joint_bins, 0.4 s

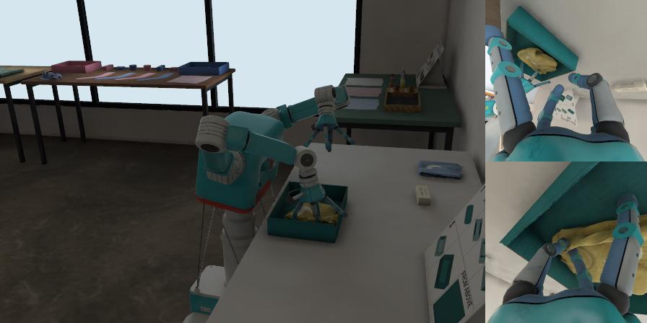R joints -3 133 11 117 -62 57 114, 430 -405 41, 24 -2 -97, -14 99 -6, 2, tips 0 -4 126, 86 0 116, 0 11 126, -87 0 116. L joints 113 41 -58 108 99 -71 9, 398 -60 167, 18 -56 -81, 4 83 -56, 15, tips 0 14 123, 94 0 110, 0 -14 123, -94 0 110. Torso joints 220. Base. Camera 699 -1791 781, -33 88 -35, 94 34 -4

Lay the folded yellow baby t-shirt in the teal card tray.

131 129 124 131 124 126 134 0 128 128 128 128 128 128 128 128 128 128 128 128 128 128 128 128 128 128 128 30 128 128 128 128 128 128 128 128 128 128 128 128 128 128 128 128
